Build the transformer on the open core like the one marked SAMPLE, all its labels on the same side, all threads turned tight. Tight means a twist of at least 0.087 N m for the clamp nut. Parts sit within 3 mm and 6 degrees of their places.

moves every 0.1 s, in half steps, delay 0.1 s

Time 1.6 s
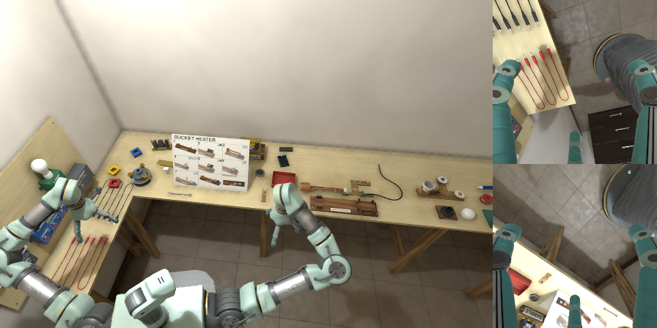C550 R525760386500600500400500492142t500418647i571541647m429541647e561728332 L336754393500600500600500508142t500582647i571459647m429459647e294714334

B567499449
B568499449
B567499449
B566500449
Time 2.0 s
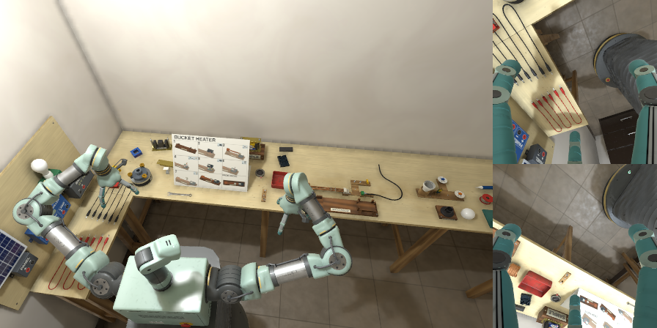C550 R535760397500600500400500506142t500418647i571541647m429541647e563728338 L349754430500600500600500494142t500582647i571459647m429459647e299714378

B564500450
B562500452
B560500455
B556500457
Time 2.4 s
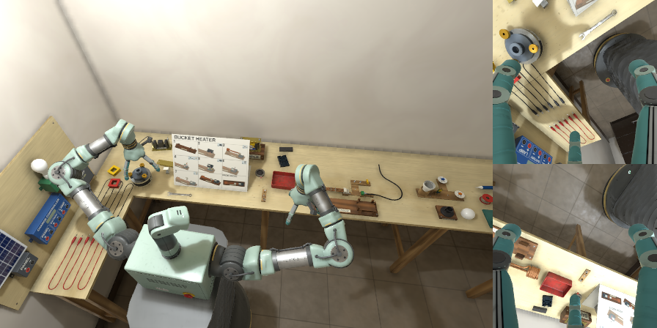C550 R546760406500600500402500519142t500418647i571541647m429541647e567728344 L366754465500600500598500481142t500582647i571459647m429459647e310714420

B552500460
B548500463
B544500467
B539500471
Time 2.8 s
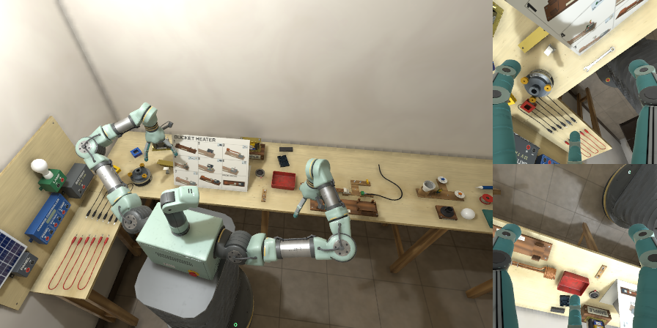C550 R557760413500600500405500530142t500418647i571541647m429541647e570728348 L384754490500600500595500470142t500582647i571459647m429459647e324713452

B533500475
B527501479
B521501483
B515501488
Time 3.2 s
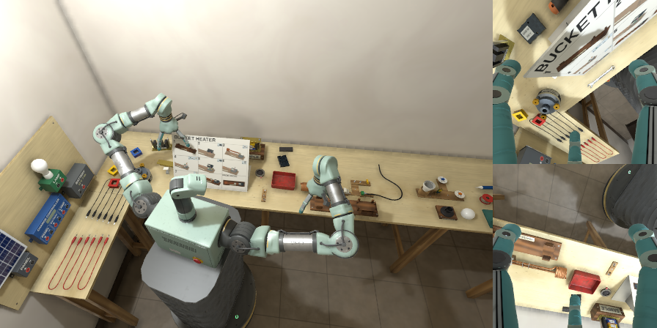C550 R563760416500600500407500536142t500418647i571541647m429541647e572728351 L396754505500600500593500464142t500582647i571459647m429459647e334713473

B509500493
hold
hold
hold
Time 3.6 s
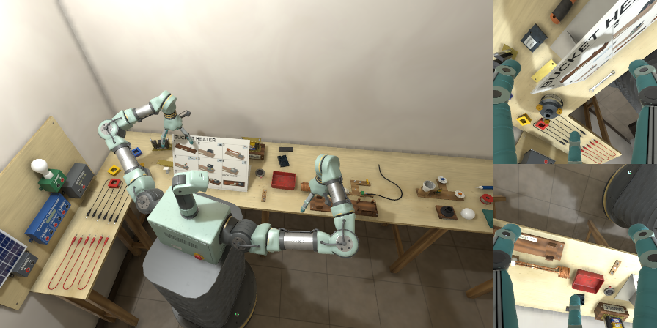C550 R565760417500600500407500538142t500418647i571541647m429541647e573728352 L399753508500600500593500462142t500582647i571459647m429459647e338713479

hold
hold
Lt500497500i497502500m503502500
Lt500500499i493504502m507504502
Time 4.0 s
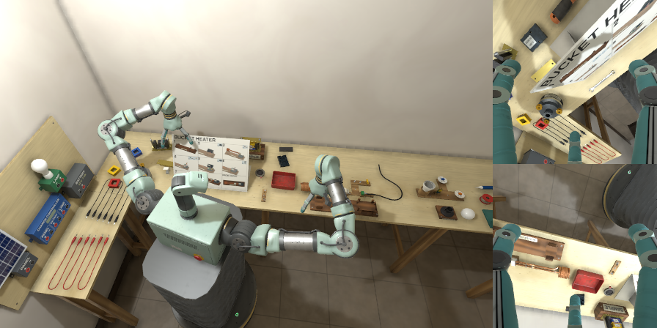C550 R565760416500600500407500538142t500418647i571541647m429541647e573728352 L399753508500600500593500462142t500582647i571459647m429459647e338714479

Lt500500499i481511506m519511506
Lt500498500i481511505m519511505
Li481511504m519511504
Lt500496500i485508501m515508501
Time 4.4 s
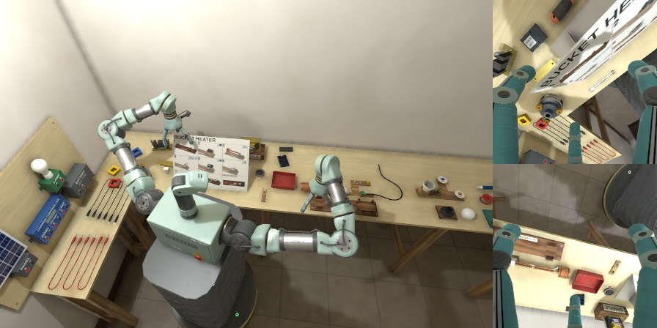C550 R565760416500600500407500538142t500418647i571541647m429541647e573728352 L399753508500600500593500462120t500580646i554469652m446469652e338714479

Lt500496500i489507500m511507500
Lt500494500i491505499m509505499
Lt500490500i492505498m507504498
Lt500491500i492505498m506503498
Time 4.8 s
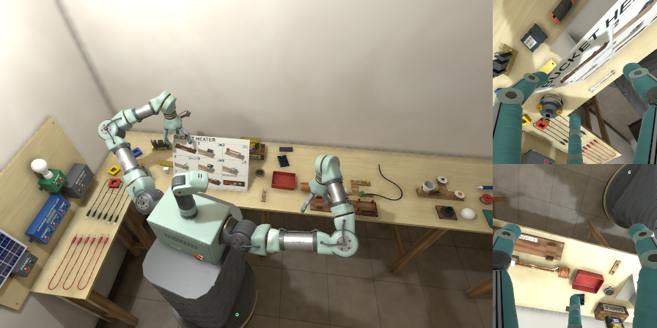C550 R565760416500600500407500538142t500418647i571541647m429541647e573728352 L399753508500600500593500462095t500573647i541476652m460477652e338714479

Li491505498m506503498
Li490505497m506503497
Lt500499500i491505497m505503497
Li492504496m504503497
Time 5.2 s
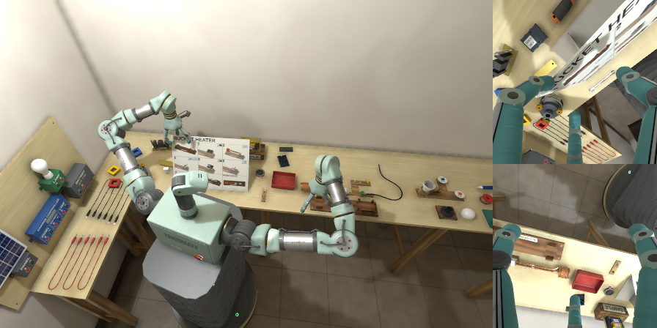C550 R565760416500600500407500538142t500418647i571541647m429541647e573728352 L399753508500600500593500462078t500566646i532481649m467481649e338714479

Li494504496
Li497502497
L497496496i501500500
L495496496i503498501
Li504498501
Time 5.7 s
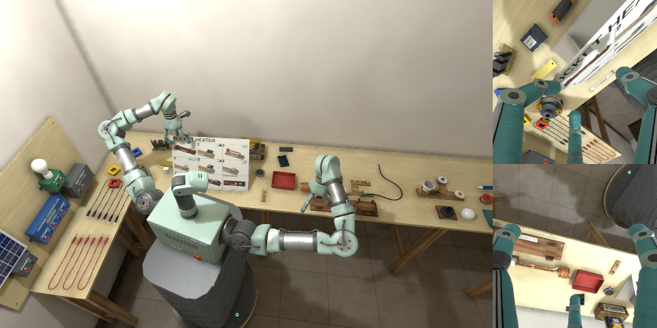C550 R565760416500600500407500538142t500418647i571541647m429541647e573728352 L399753508500600500593500462070t500566646i526485645m470483646e338714479

Li503499501
hold
hold
L486502496500490500500
L471508491500476500500
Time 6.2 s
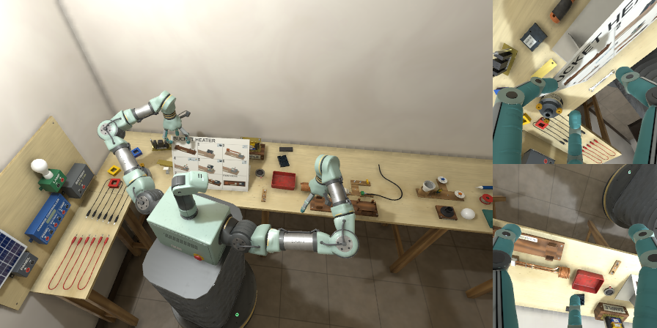C550 R565760416500600500407500538142t500418647i571541647m429541647e573728352 L399753508500600500593500462073t500566646i530483646m470483646e338713479

L451518486500458500500
L433524482500444500500
L415532480500428500500
L402538478501416498500
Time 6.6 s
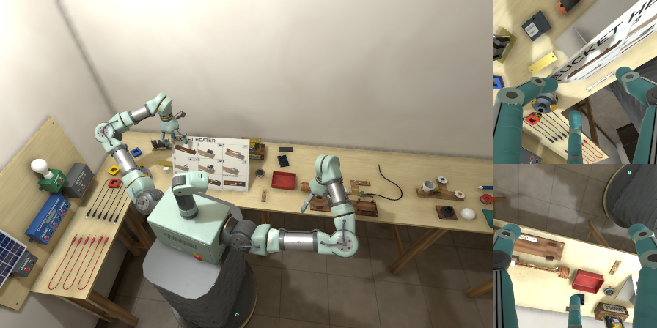C550 R565760416500600500407500538142t500418647i571541647m429541647e573728352 L393756506500600500598500479073t500566646i530483647m470483646e333717477

L390544481501404498500
L382550484500396500500
L377552493500392500500
L378552500499390502500
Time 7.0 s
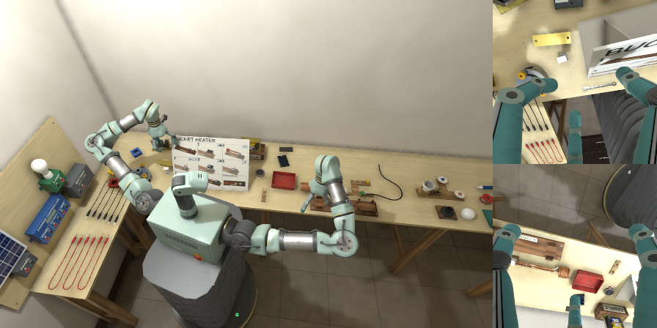C550 R565760416500600500407500538142t500418647i571541647m429541647e573728352 L377762503501600500596499528073t500566646i530483647m470483646e320727469

L379550512500390500500
L382550522500388500500
L383552538500388500500
L385552552499390502500
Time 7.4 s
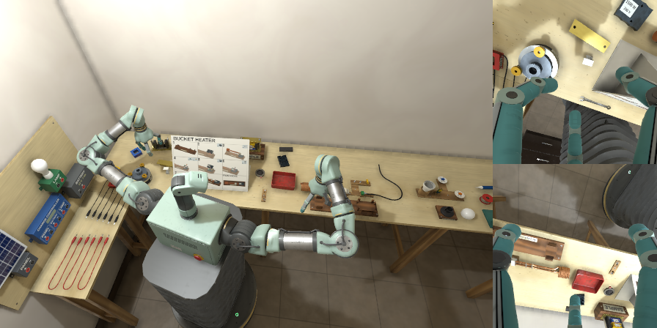C550 R565760416500600500407500538142t500418647i571541647m429541647e573728352 L358771505501600500563499578073t500566646i530483647m470483646e310738460

L388550573499392502500
L393550591499392502500
L397548606502394501500
L402548613502398501500
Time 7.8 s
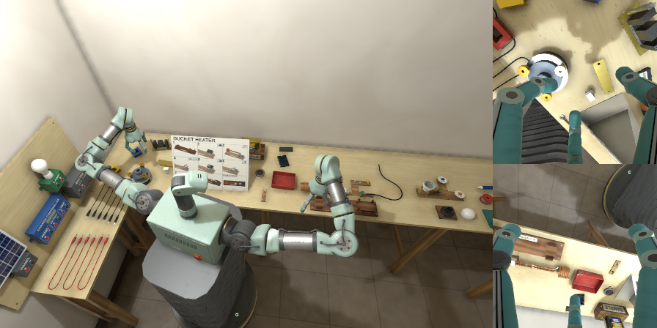C550 R565760416500600500407500538142t500418647i571541647m429541647e573728352 L340779515501600499507500600073t500566646i530483647m470483646e307744457

L410550612502404501500
L418554603501414503500
L436562585501430503500
L453568562502448501500e536504546
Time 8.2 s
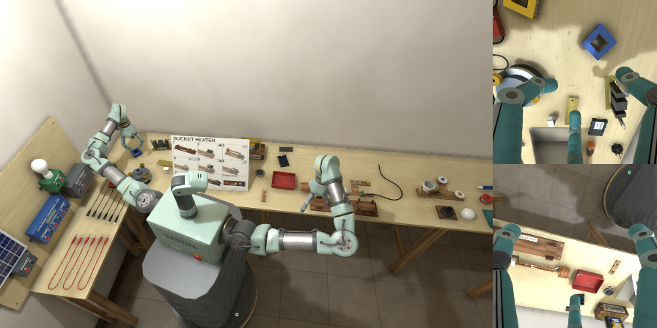C550 R565760417500600500407500538142t500418647i571541647m429541647e573728352 L325788533501600499454501589073t500566646i530483647m470483646e312742465

L473566538502470501500
L486556520502484501500
L497536507
hold
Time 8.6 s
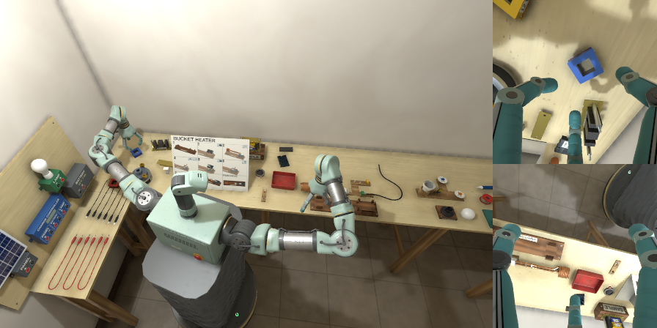C550 R565760417500600500407500538142t500418647i571541647m429541647e573728352 L319799541500600499435501576073t500566646i530483647m470483646e317743471

hold
L501498498
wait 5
L503496499
hold
hold
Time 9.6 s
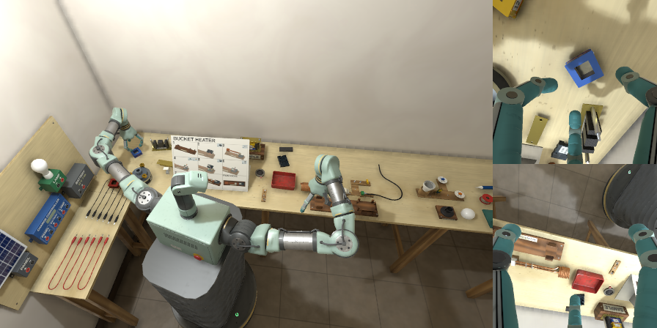C550 R565760417500600500407500538142t500418647i571541647m429541647e573728352 L319801541500600500434500575073t500566646i530483647m470483646e317744471

hold
hold
L500512496
L500528496
L498552495
